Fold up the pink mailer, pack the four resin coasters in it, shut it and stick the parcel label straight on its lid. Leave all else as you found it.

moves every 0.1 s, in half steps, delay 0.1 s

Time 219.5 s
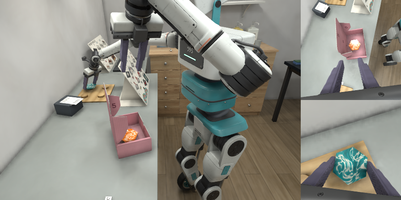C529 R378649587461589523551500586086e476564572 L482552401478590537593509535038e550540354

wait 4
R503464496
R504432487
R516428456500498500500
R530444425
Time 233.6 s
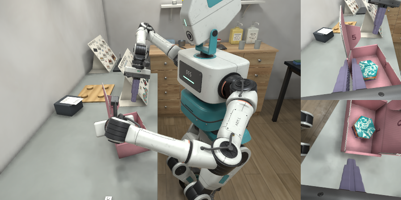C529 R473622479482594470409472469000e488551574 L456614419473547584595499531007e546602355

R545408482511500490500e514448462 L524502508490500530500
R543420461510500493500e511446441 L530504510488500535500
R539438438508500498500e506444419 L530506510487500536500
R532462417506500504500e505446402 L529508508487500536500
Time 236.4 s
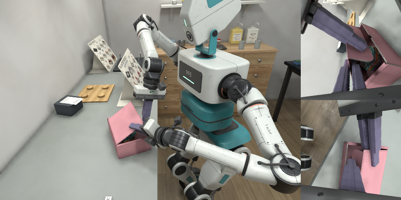C529 R488630432481597484409476467000e490535512 L475627426432525569546588514007e588612346

R515520508 L513528504489504532500
R509510504 L511522504492502520500
R501500502
hold
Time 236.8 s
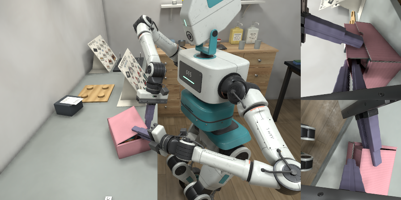C529 R491635434481597484409476467000e490536510 L477631426427515567526596507007e594620350

hold
R501462524
R504432547
R484422548500500496500
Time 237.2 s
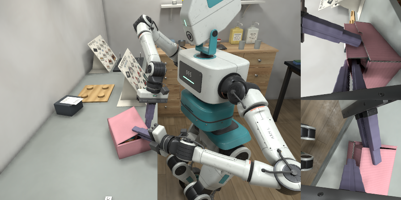C529 R491632436480597484409476467000e490535513 L477631426427515567526596507007e594619350

R454432534502498490500
R428466516502496481500
R422506505501494475500e449554523
R445536503502494481500e462546505
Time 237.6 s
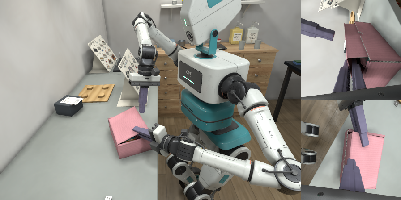C529 R482619443488598484408483466000e485536527 L477631427427515567526596507007e595620350

R479546502501498493500
R497530499
L500502500502502499521
R500502500 L498500501
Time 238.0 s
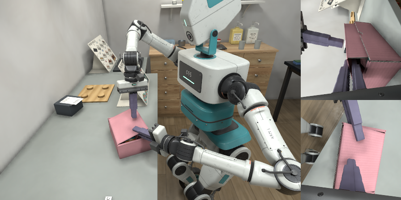C529 R475626444497599484407492463000e480543528 L477631427427515567526596507007e595620350

L498496501
L497492499
L498490496500502500500
L503496479505510497500
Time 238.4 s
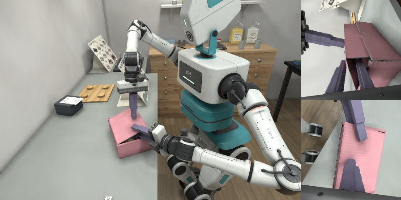C529 R475627444497599484407491464000e480543528 L477630427428515568526596507028e594620350

L509496455513518494500e506522513
L513494445517524494500e498520510
L511492445518522491500e487514506
L506490450514512484500
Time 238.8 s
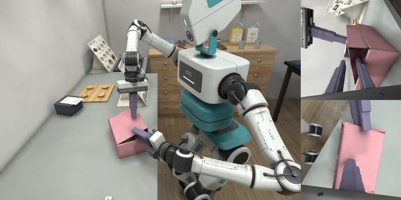C529 R475626444497599484407491464000e480543528 L479630419437512577531594511028e595623352

L500492455511502477500
L492494462509494473500
L488496468505490470500
L487494473504488471500
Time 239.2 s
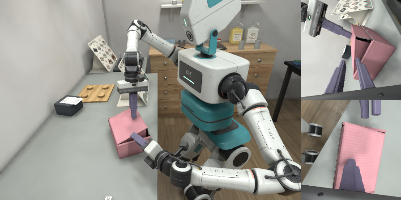C529 R475627444497599484407491464000e480543528 L479628409442514580546587518028e593620350

L488494477503488474500
L495498485501492484500
L499500494
hold
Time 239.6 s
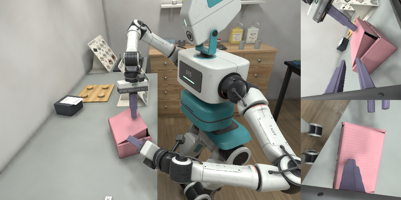C529 R475627444497599484407491464000e480543528 L477627404439523576559577524028e593614347

hold
R505516502 L498498501499496485500
R511530504 L499496503496492470500
R513536504 L498494501495490467500
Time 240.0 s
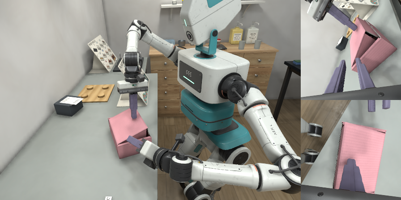C529 R476628444497599484407491464000e480543528 L477627404440526575562574525028e592612347

R513534504 L500494500495490467500
R511530504 L500494500495490467500
R505524502 L498494501495490467500
R501522502 L498494501495488467500
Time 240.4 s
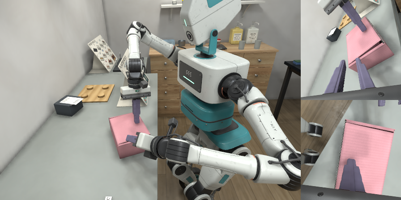C529 R478635445497599484407491464000e478545527 L476625404443544569577558527028e588606345

R501520502 L498494501495488467500
R501512502 L498494501495490467500
L499494498496490469500
L499498498496492479500
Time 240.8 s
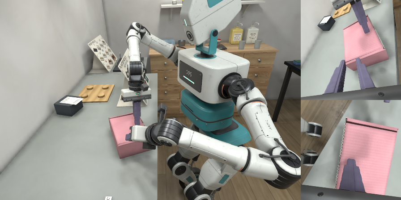C529 R478637445496599484407490464000e478546526 L476624404450560563587539532028e580603344

hold
hold
R501470502 L500480500
R501430502 L500464500
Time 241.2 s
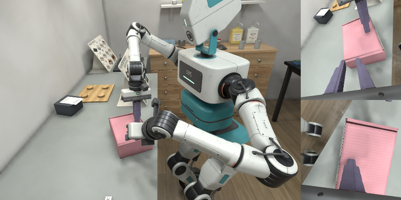C529 R478637445496599484407491464000e478546526 L476623404454565560589531534028e576602345

R499404498e522468518 L501472502
R500412500e521470512 L501490502
R499446498e513482507
R499482498
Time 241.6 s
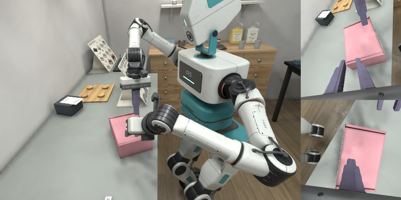C529 R478621445497599484407491464000e482540530 L476618404454565560589531534028e575601344

hold
hold
hold
hold
R500500500 B500500495
